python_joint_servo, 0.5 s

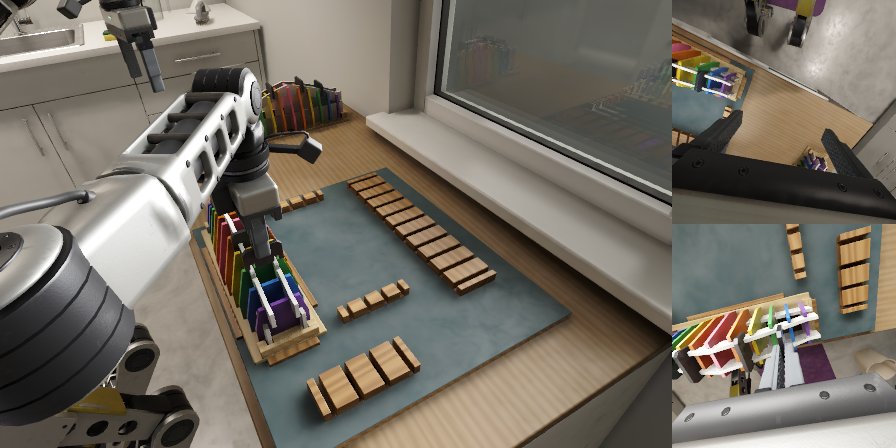R joints 119 75 -112 120 -81 92 56, 357 -321 164, 0 0 -100, -22 -98 0, 5. L joints 120 32 -93 101 -62 98 -110, 391 103 294, 0 0 -100, 0 100 0, 110. Torso joints 348. Base. Camera 179 -728 528, 48 63 -61, 77 -64 -5
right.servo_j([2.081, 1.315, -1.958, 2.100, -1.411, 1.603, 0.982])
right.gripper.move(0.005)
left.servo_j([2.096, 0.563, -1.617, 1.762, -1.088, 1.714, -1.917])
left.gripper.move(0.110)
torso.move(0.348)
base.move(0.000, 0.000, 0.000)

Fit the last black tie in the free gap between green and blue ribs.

right.servo_j([2.058, 1.321, -1.967, 2.106, -1.433, 1.579, 0.980])
right.gripper.move(0.000)
